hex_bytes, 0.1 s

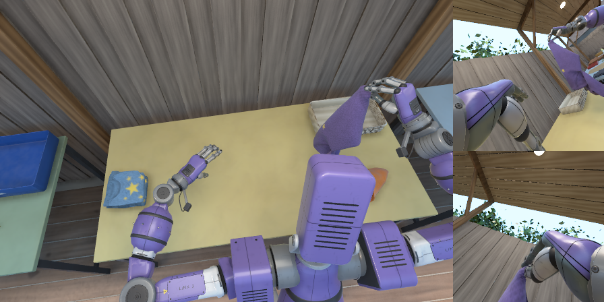R 389 549 502, -57 29 77, -16 -96 24, 0, tips 14 38 124, 22 49 125, 2 48 126, -12 47 122. L -104 828 412, 47 70 53, -47 71 -53, 96, tips 15 12 123, 21 -106 124, 4 -106 125, -13 -107 122. Base. Camera 1943, -5 87 49, 100 6 0

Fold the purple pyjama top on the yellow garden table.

7907CC7637B583C7DFFFF8008008008008008008008008008008008007F78107FB800800800000800800800800800800800800800800800800800800800
